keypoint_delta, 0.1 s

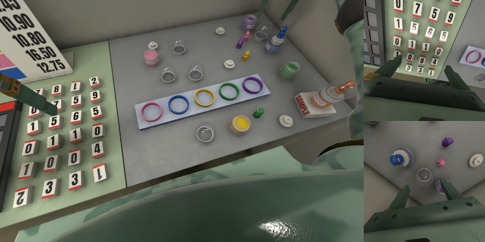R 341 301 570, 0 100 0, -97 0 24, 78. L -315 229 108, 0 100 1, 96 0 29, 110. Base. Camera 1192, 0 92 40, 100 0 0

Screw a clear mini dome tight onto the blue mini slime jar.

R500514500 L500500500 B500500500
